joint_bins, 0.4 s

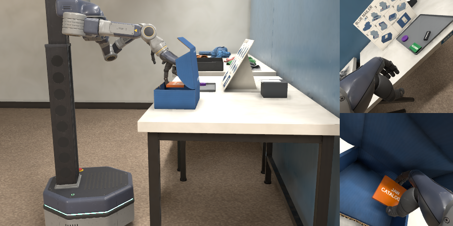R joints 97 93 -97 94 82 -47 18, 438 -521 882, 0 0 -100, 96 -28 0, 69, tips 15 5 124, 23 89 125, 6 89 125, -10 43 56, -22 42 51. L joints 74 63 -68 115 68 -83 5, 447 257 910, 0 0 -100, -91 42 0, 41, tips 15 -19 124, 21 -75 126, 4 -75 125, -13 -76 122, -27 -77 109. Torso joints 488. Base. Camera 199 -2081 1090, 13 97 -21, 99 -14 -1

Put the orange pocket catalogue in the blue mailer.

127 120 122 126 118 134 130 144 128 128 128 128 128 128 128 128 128 128 128 128 128 128 128 128 128 128 128 128 128 128 110 128 128 128 128 128 128 128 128 128 128 128 128 128 128 128 128 128 128 128
